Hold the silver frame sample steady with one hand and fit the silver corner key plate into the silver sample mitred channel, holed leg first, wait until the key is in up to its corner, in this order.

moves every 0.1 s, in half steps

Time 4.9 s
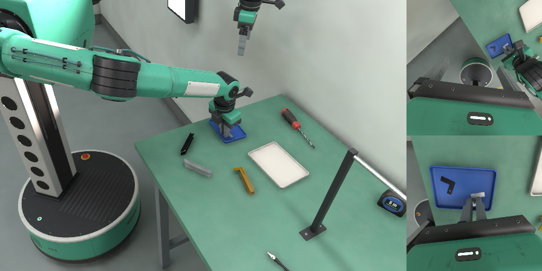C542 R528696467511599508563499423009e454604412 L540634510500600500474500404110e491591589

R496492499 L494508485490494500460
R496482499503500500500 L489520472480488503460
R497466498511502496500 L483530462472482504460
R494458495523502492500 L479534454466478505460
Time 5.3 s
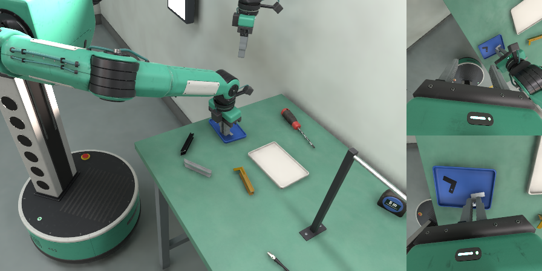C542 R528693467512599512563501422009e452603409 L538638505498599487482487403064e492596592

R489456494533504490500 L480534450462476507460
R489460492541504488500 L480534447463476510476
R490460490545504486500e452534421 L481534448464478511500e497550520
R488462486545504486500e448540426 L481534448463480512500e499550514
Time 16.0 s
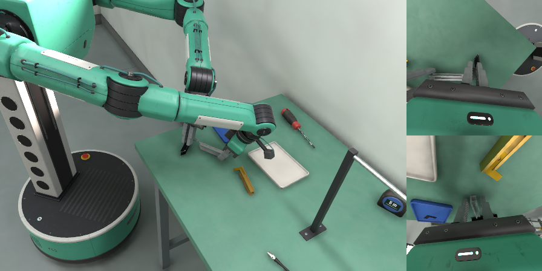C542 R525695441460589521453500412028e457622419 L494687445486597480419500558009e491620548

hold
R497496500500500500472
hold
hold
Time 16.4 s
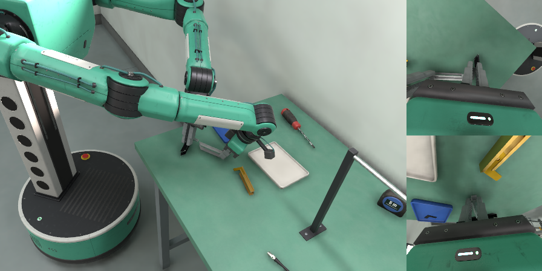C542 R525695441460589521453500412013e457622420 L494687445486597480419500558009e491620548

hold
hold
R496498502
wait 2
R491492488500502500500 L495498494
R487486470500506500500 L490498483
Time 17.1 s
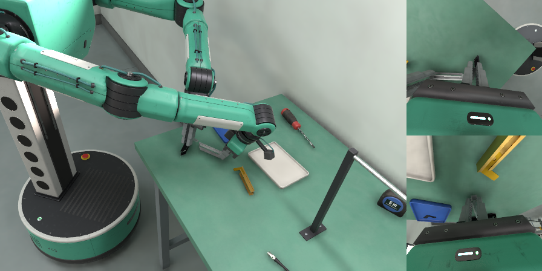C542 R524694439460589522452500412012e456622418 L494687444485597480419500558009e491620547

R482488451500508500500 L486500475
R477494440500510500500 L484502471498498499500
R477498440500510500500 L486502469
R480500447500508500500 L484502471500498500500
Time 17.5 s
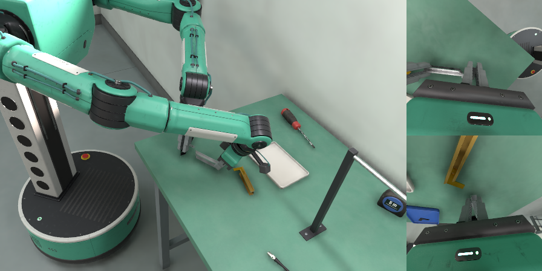C542 R520693426462589525446500416012e452619407 L491688437486597480418500557009e489621541

R483502460500506500500 L485504474
R487504470500504500500 L488508476
R492506487 L492508484
R497506498 L493508492498498499500
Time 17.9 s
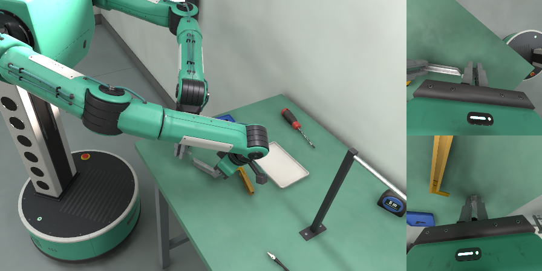C542 R518695420462589526444501417012e449620402 L489690432486597480418500557009e487623536

L496504499
L499500502500500500500
hold
L499498502
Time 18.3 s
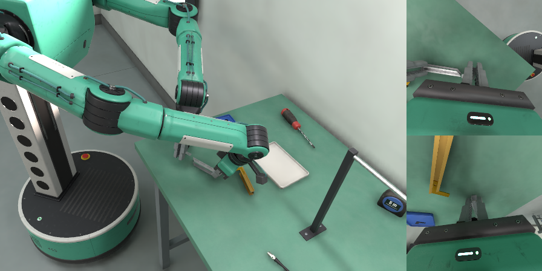C542 R518695420462589526444500417012e449620403 L489690432486597480417500557009e487623535

hold
L500506500
L504512498e495504486
L501514498
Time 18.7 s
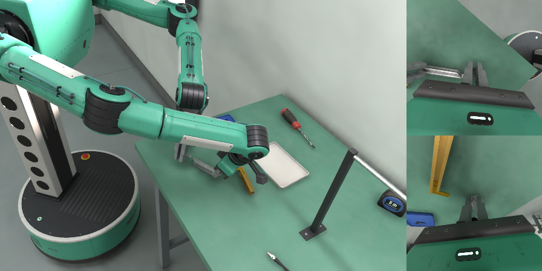C542 R518695420462589526444500417012e449620403 L489692431486597480418500557009e486624534

L500510500
L499506502
hold
L499498502
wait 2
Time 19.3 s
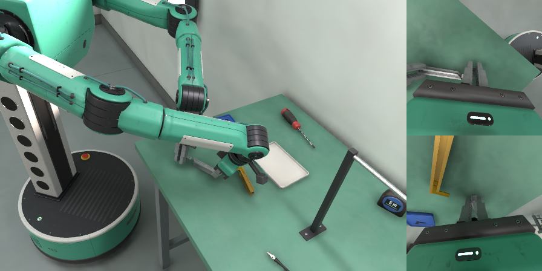C542 R518695420462589526444500417012e449620403 L489693431486597480417500557009e486624534

L506500499
L510502497500502500500
L507504498
L503506500
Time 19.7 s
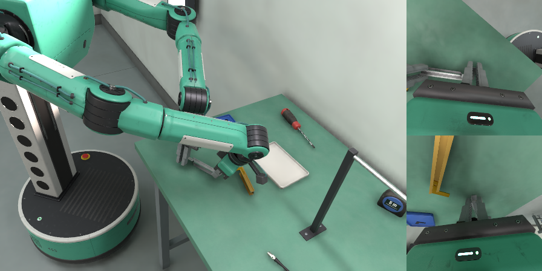C542 R518695420462589526444500417012e449620403 L491694430486597480418500557009e485625532

L500504503
L500502503
L502502507
L504500508
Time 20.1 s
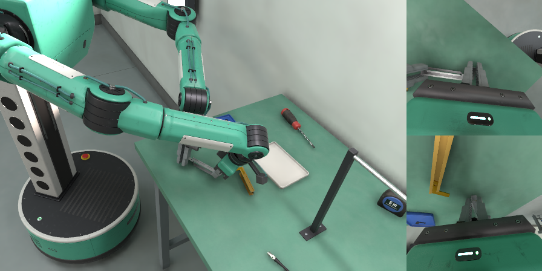C542 R518695420462589526444500417012e449620403 L491695430486597480418500557009e485626533

hold
L503500502
L506498499
L507498498
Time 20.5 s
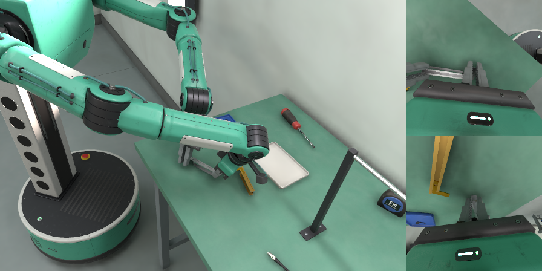C542 R518695420462589526444500417012e449620403 L492695430486597480418500557009e485626532

L504498498
hold
hold
L504498498
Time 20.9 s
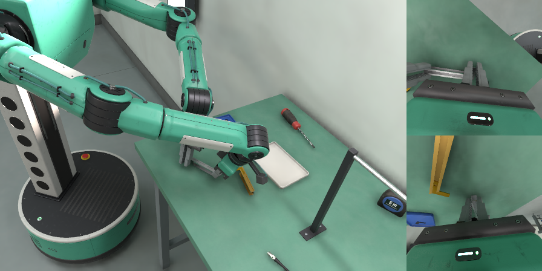C542 R518695420462589526444500417012e449620403 L493695430486597480418500557009e485626532

L509498494
L510498493
L510498493
L512498494
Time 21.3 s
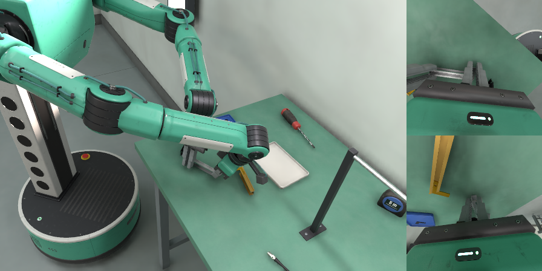C542 R518695420462589526444500417012e449620403 L496695428486597480418500557009e484626529

L508498496
hold
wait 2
L500498503
hold
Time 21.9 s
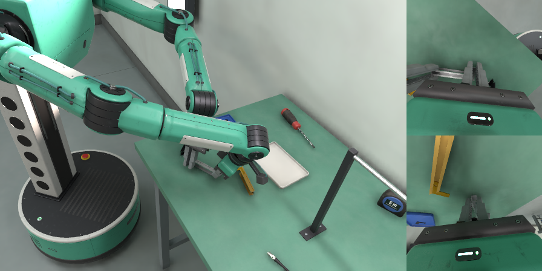C542 R519695420462589526444500417012e449620403 L496695427486597480418499557009e483627528

hold
L500498503500500500517
hold
hold
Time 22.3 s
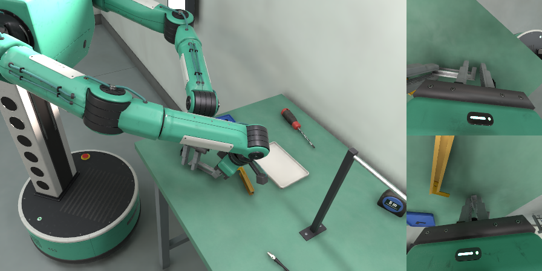C542 R519695420462589526444500417012e449620403 L497695428485597480418499557026e483627528

L499498502498500499500
L499488502
L498470503
R495502504498502499533 L498452503
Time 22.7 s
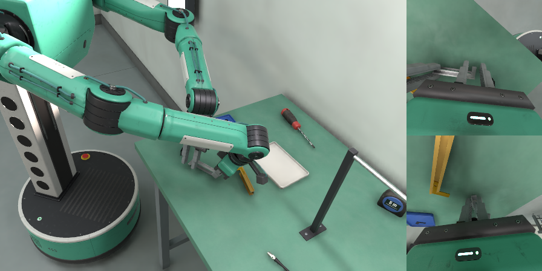C542 R519695420462589526444500417012e449620403 L497692427486597480418500557026e484625529

L498438503e504468498
R502486501500500500500 L498430503e503460502
R507460498 L498428503e502464497
R513434492 L498430503e500468500
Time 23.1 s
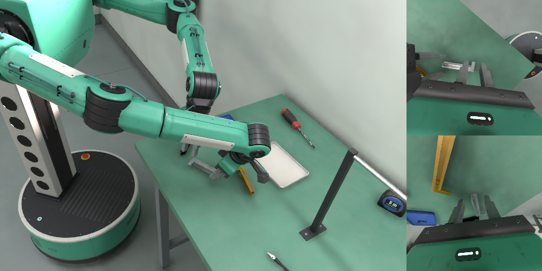C542 R519692420462589526444500417045e449618403 L497678427486597480418500557026e485617530

R517414488 L498436503e501468496
R520408487 L499444502
R520412487 L499456502
R517424490 L498472503
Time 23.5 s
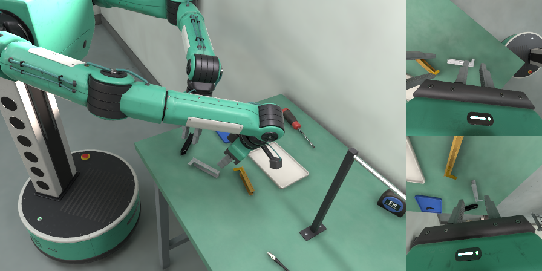C542 R524673416463589526444500417045e452611407 L497666427486597480418500557026e485610530

R509442494 L498488503
R504464498
R499482502
hold
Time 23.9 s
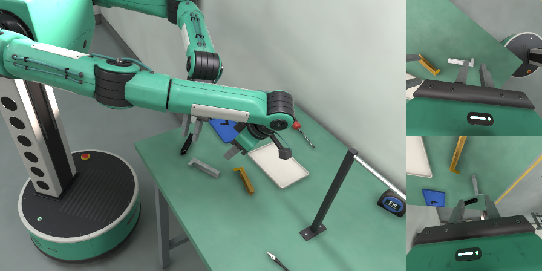C542 R527664415462589526444500417045e454609412 L496665427486597480418500557026e485610530

R493498502
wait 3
R494498505 L499498504
hold
R494498505
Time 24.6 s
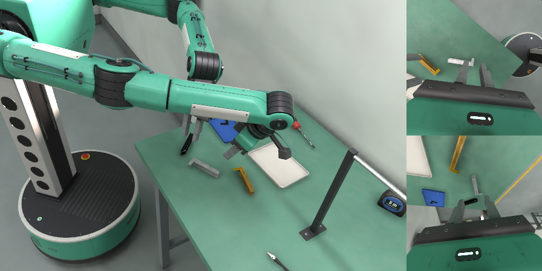C542 R526664415462589526444500417045e454609412 L497665428486597480418500557026e485610530

hold
hold
hold
hold
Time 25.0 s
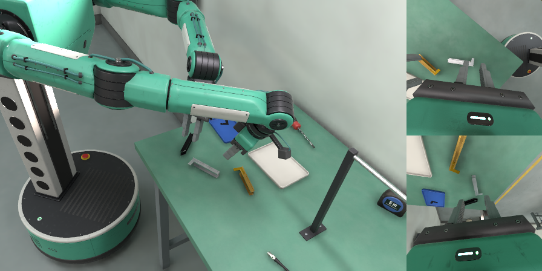C542 R526665415462589526444500417045e454609412 L497665428486597480418500557026e485610530

hold
hold
hold
hold
